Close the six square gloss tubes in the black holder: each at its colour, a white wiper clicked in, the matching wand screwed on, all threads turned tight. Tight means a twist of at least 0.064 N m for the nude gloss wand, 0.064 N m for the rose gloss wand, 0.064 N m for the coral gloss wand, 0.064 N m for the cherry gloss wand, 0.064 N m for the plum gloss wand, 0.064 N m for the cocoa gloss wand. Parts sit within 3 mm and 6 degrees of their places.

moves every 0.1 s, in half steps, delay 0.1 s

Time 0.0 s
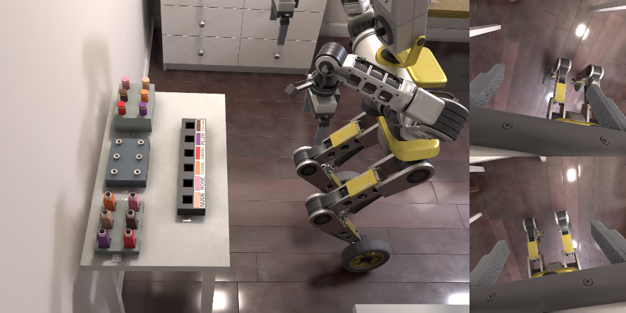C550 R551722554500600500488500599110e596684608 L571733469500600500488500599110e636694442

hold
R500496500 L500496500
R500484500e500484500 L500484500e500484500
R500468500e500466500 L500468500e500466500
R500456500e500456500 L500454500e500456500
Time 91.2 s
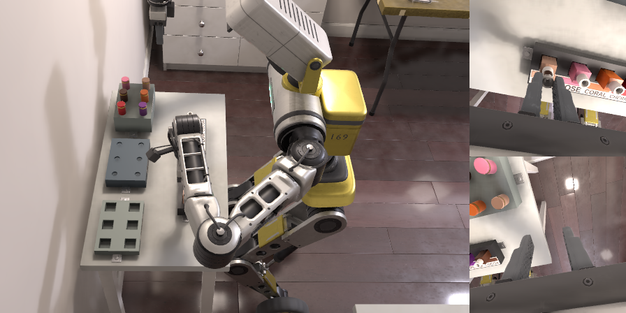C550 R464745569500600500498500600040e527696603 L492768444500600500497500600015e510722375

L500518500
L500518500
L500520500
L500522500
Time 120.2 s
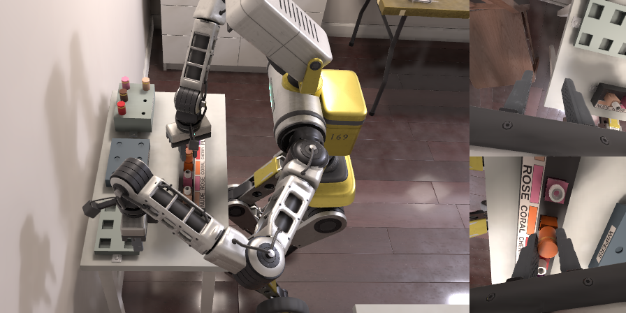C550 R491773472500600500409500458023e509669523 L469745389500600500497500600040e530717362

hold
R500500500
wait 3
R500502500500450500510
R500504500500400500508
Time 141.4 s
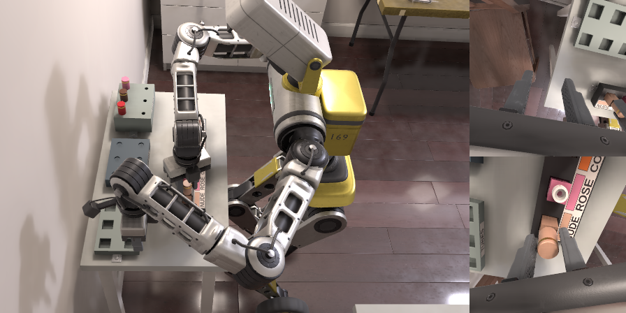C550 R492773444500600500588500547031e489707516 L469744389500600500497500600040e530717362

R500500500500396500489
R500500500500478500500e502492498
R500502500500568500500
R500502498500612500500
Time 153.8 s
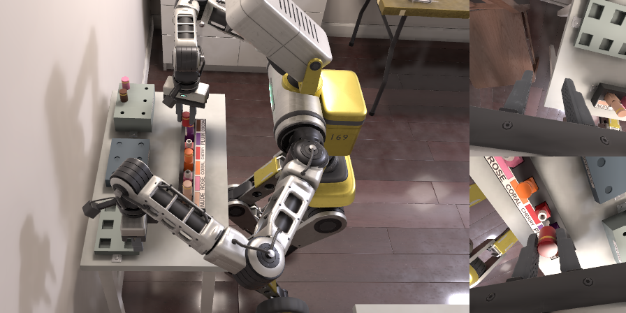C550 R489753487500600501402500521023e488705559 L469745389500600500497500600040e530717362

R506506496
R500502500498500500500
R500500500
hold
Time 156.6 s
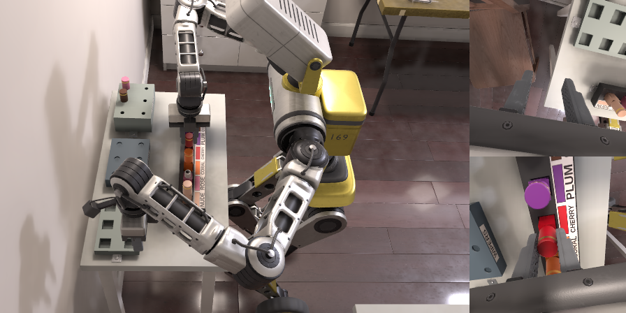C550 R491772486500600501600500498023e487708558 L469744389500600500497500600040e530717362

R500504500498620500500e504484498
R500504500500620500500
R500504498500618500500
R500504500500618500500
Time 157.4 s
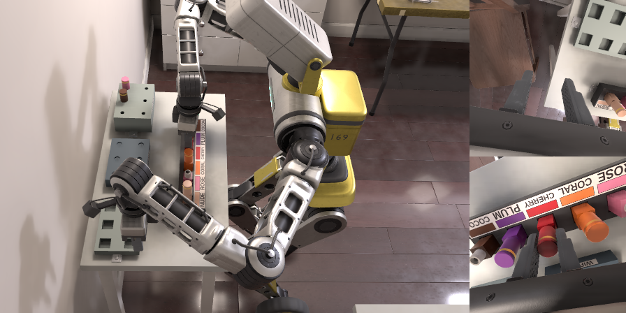C550 R491772486500600500481500402023e488702557 L469744389500600500497500600040e530717362

R500504500500618500500
R500504500500618500500
R500504500500594500500e506480492
R500504500500548500500
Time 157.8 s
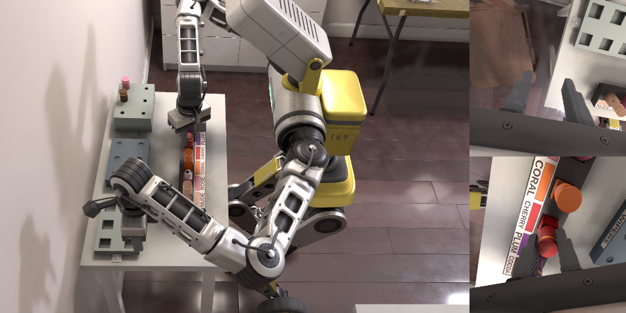C550 R491773486500600500414500450023e489698556 L469744389500600500497500600040e530717362

hold
hold
R500500500
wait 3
R500502500502450500510
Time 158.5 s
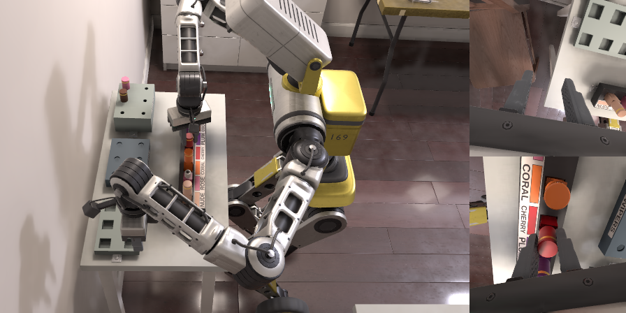C550 R491773486500600500408500460023e490697556 L469745389500600500497500600040e530717362

R500504500502400500508
R500504500500382500500
R500500500500380500500
R500500500500378500500
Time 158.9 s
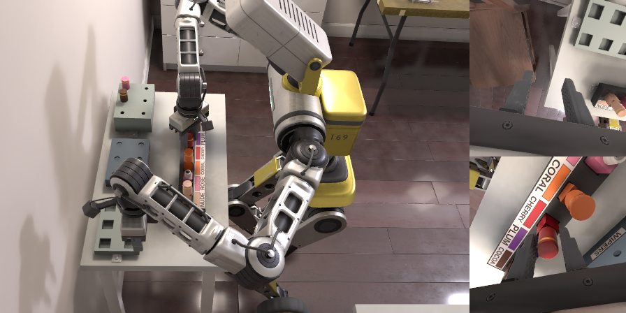C550 R491773486500600500445500417031e488700556 L469744389500600500497500600040e530717362

R500500500500380500500
R500500500500380500500e498510504
R500500500500380500500
R500500500500380500500
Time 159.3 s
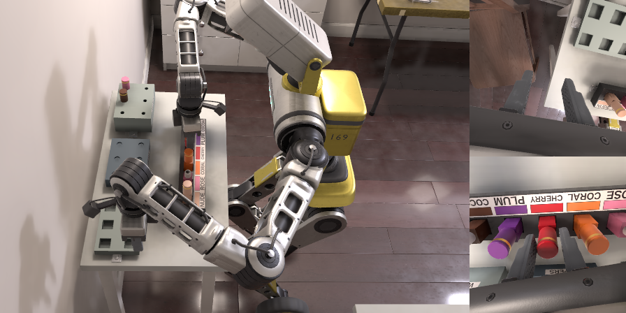C550 R491773486500600500531500405031e488704557 L469745389500600500497500600040e530717362

R500500500500378500500
R500500500500378500500
R500502500500380500500
R500500500500380498500e498510502
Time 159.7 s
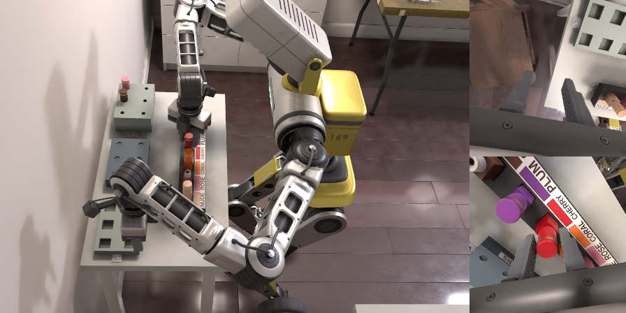C550 R491773486500600500594500465031e487707558 L469744389500600500497500600040e530717362

R500500500500380500500
R500500500500380500500
R500502500500378500500
R500500500500378500500
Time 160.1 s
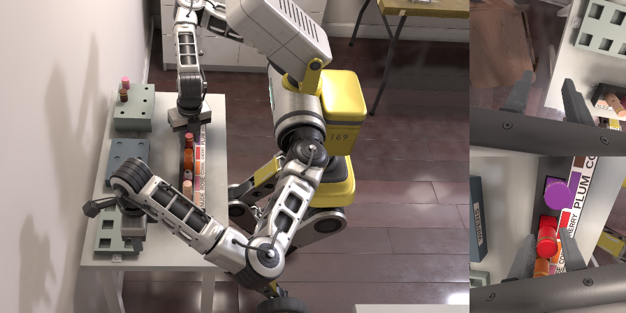C550 R491773486500600500591500541031e486710558 L469744389500600500497500600040e530717362

R500500500500396500489e500502500
R500500500500480500500
R500500500500568500500
R500500500500612500500
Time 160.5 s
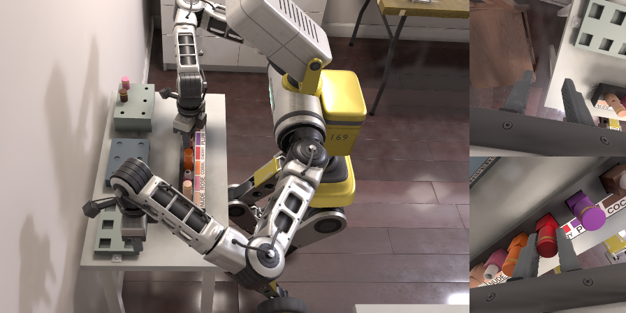C550 R491773486500600500542500591023e486711558 L469745389500600500497500600040e530717362

R500500500500620500496
R500500500500622500500
R500500500500622500500e502484496
R500500500500620500500
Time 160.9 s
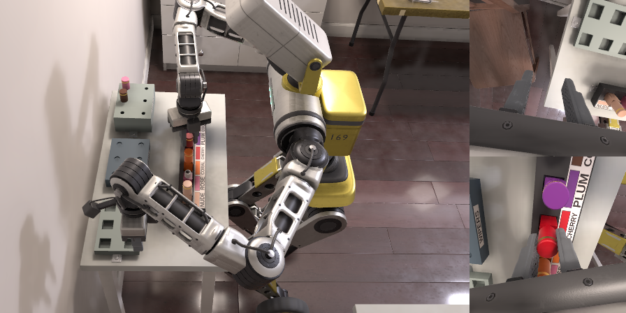C550 R491773486500600500593500538023e487710558 L469744389500600500497500600040e530717362

R500500500500620500500
R500500500500620500500
R500500500500620500500e504482496
R500500500500620500500
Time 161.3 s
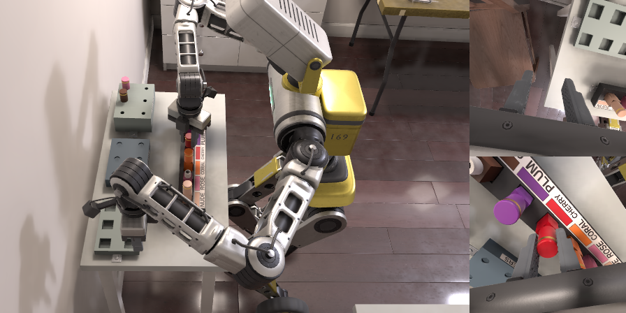C550 R491773486500600500581500442023e487707558 L469745389500600500497500600040e530717362

R502500500500622500500
R502500500500622498500
R500500500500620498500
R500500500500620498500e504480494
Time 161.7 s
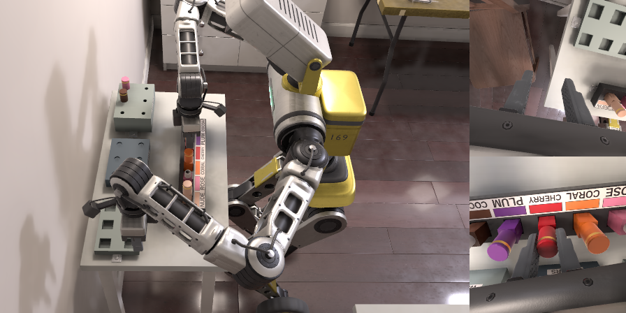C550 R491773486499600500516500401023e488703557 L469744389500600500497500600040e530717362

R502500500500620500500
R502500500500622500500
R500500500500606500510
R500500500500522498508
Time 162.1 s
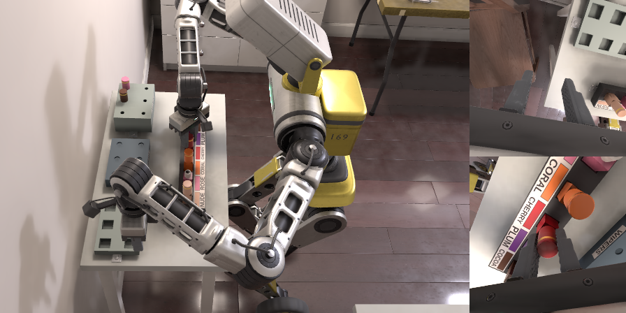C550 R491773486500600500425500434023e489699556 L469745389500600500497500600040e530717362

R500500500500430500500
R500502500500388500500
R500500500500380500500
R500500500500380500500e498512504
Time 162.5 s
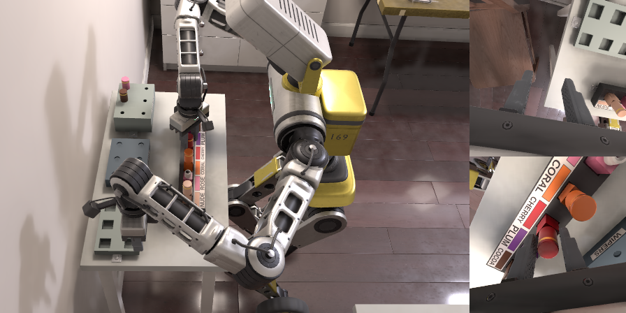C550 R491774486500600500445500417031e488701556 L469745389500600500497500600040e530717362

R498500500500378500500
R500500500500378500500
R500500500500380500500
R500500500500380500500
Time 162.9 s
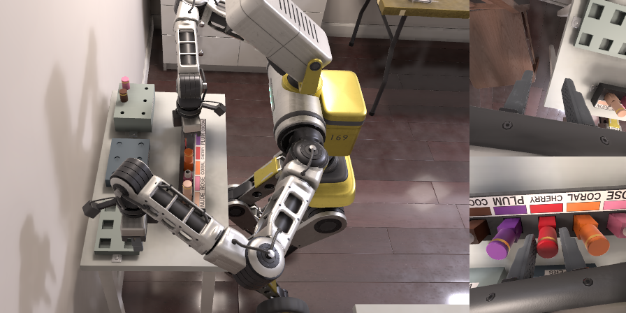C550 R491774486500600500531500405031e487704557 L469745389500600500497500600040e530717362

R500500500500380500500
R500500500500380500500e498508502
R500500500500378500500
R500500500500378500500
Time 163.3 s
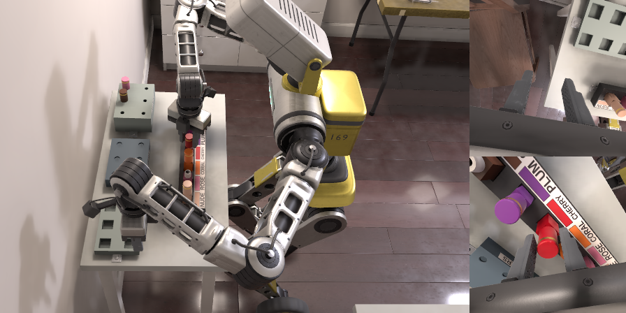C550 R491774486500600500589500454031e487708558 L469744389500600500497500600040e530717362

R500500500500380500500
R500500500500380500500
R500500500500380500500
R500500500500380500500e500504500
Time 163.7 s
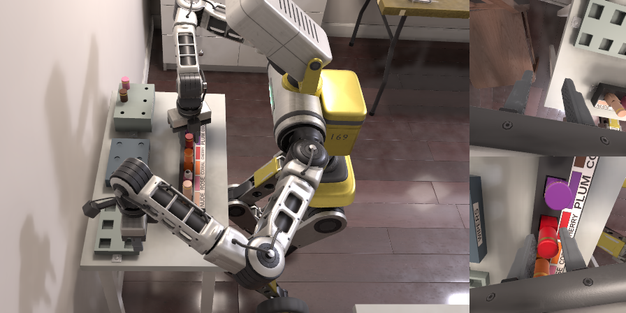C550 R491773486500600500586500551031e486711558 L469745389500600500497500600040e530717362

R500502500500396500489
R500500500500478500500
R500500500500568500500
R500500500500612500500
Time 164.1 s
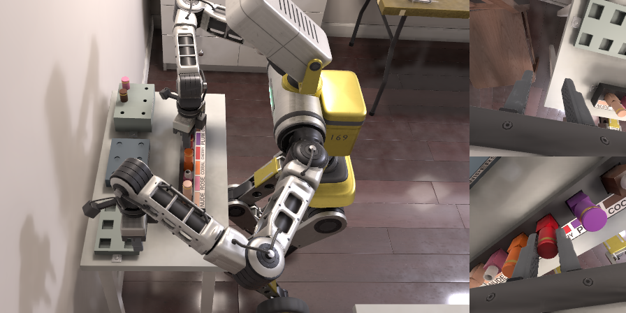C550 R491774486500600500542500591023e486712558 L469744389500600500497500600040e530717362

R500500500500620500495
R500500500500620500500e502484498
R500500500500620500500
R500500500500622500500
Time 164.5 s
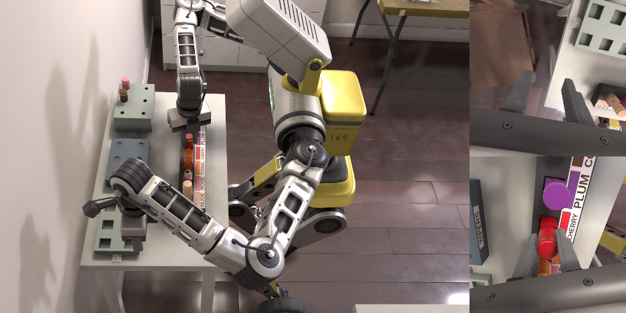C550 R491774486500600500596500527023e487709558 L468744389500600500497500600040e530717362

R500500500500622500500
R500500500500620500500
R500500500500620500500e504480496
R500500500500620500500
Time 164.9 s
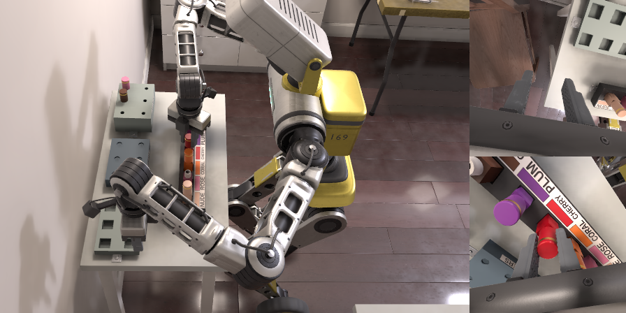C550 R491774486500600500581500442023e487707558 L469745389500600500497500600040e530717362

R500500500500620502500
R500500500500622500500
R500500500500622500500
R500500500500620500500
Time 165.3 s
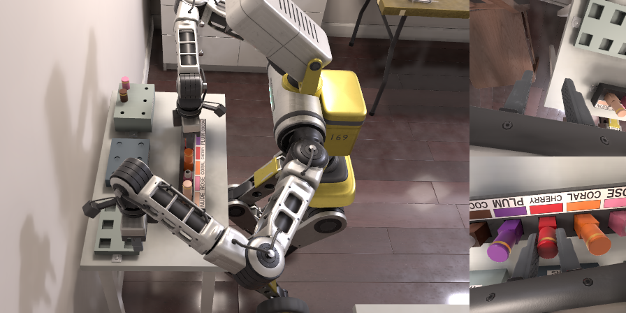C550 R491774486500600500505500400023e488703557 L469745389500600500497500600040e530717362

R500500500500620500500
R500500500500622500500e506476492
R500500500500614500500
R500498500500572500500
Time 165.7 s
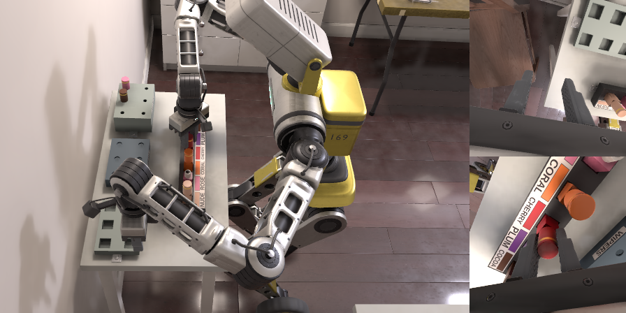C550 R491774486500600500426500433024e489700556 L469744389500600500497500600040e530717362

R500498500500528500500
R500498500
hold
hold
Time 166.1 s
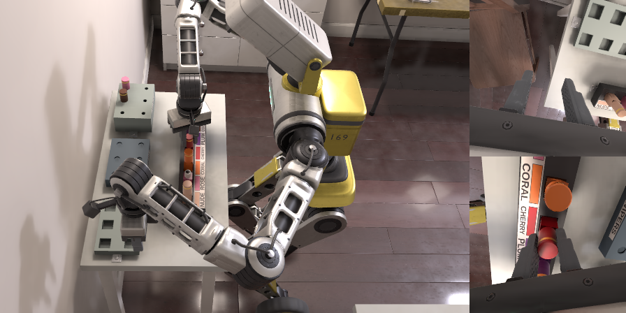C550 R491774486500600500409500459023e489698555 L469745389500600500497500600040e530717362

hold
hold
hold
hold
R500498500500502500517
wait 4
